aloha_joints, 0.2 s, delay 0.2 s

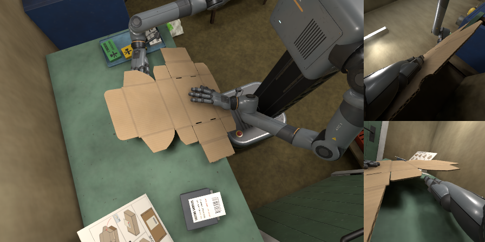R joints 27 32 -9 65 96 -72 -59, 606 -211 784, -6 51 -86, 55 73 40, 28, tips 58 103 74, 33 143 97, 6 153 101, -22 144 97. L joints 3 32 -68 88 -103 -48 123, 415 -22 738, 77 -22 -61, -52 35 -78, 28, tips 57 -103 73, 33 -142 96, 6 -153 102, -22 -144 97. Torso joints 644. Base. Camera 622 294 1657, -10 -28 -96, -93 36 -1
[0.056, 0.564, -1.179, 1.529, -1.803, -0.839, 2.146, 0.29, 0.057, -0.103, 0.073, 0.033, -0.142, 0.096, 0.006, -0.153, 0.102, -0.022, -0.144, 0.097, 0.465, 0.556, -0.154, 1.138, 1.682, -1.253, -1.034, 0.30, 0.058, 0.103, 0.074, 0.033, 0.143, 0.097, 0.006, 0.153, 0.101, -0.022, 0.144, 0.097, 0.644, 0.000, 0.000, 0.000]

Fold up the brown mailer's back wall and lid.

[0.057, 0.563, -1.180, 1.526, -1.804, -0.840, 2.147, 0.29, 0.057, -0.104, 0.073, 0.033, -0.142, 0.097, 0.006, -0.153, 0.102, -0.021, -0.144, 0.098, 0.580, 0.431, -0.225, 1.032, 1.646, -1.241, -1.056, 0.29, 0.058, 0.103, 0.074, 0.033, 0.143, 0.097, 0.006, 0.153, 0.101, -0.022, 0.144, 0.097, 0.644, 0.000, 0.000, 0.000]
